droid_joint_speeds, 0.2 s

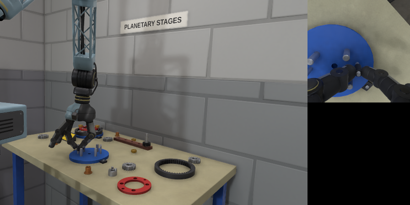R joints 20 36 21 130 -24 19 -87, 541 8 55, -2 8 -100, -31 95 8, 7, tips 0 -16 175, 30 96 176, 0 13 178, -30 95 176. Torso joints 583. Base. Camera -239 -569 348, 94 31 -11, 32 -95 5

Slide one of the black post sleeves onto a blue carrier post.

[-0.03, 0.05, -0.04, -0.01, -0.03, -0.04, 0.02, 1.00, 0.000, 0.000, 0.000, 0.000, 0.000, 0.000, 0.000, 0.000, 0.000, 0.000, 0.000, 0.000, 0.000, 0.000, 0.000, 0.00]
